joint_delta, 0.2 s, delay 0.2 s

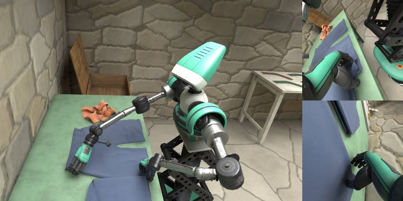R joints 74 -7 -72 30 82 -34 -74, 686 120 816, 54 0 -84, 6 100 4, 55, tips 15 12 124, 21 83 125, 4 82 125, -12 82 122, -28 84 109. L joints 35 88 -57 132 100 -43 -56, 300 200 815, 2 0 -100, -9 100 0, 54, tips 15 -13 124, 21 -82 125, 4 -82 125, -12 -82 122, -27 -84 109. Torso joints 239. Base. Camera 560 1059 1750, -22 -86 -47, -98 19 11

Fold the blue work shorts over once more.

R500493503485505497488477t500507500i500494500m500491500r500491500l500489500 L500495499497493495505488t500493500i500507500m500505500r500509500l500507500 B500500500
